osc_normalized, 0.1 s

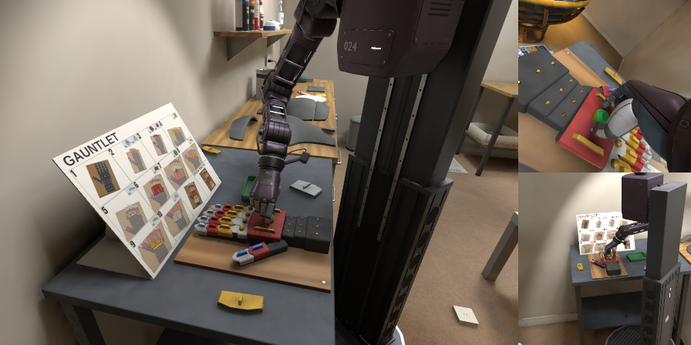R 289 -55 64, 1 -1 -100, 72 70 0, 22, tips 14 16 104, 13 64 106, 6 37 58, -8 34 52, -18 34 46. Base. Camera 605 393 478, -47 -75 -47, -85 53 2

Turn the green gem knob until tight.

[0.000, 0.000, 0.000, 0.001, 0.006, 0.328, 0.46, 0.000, 0.000, 0.000, 0.000, 0.000, 0.000, 0.002, -0.003, 0.006, 0.000, 0.000, 0.009, 0.000, 0.000, 0.000, 0.000, 0.000, 0.000]
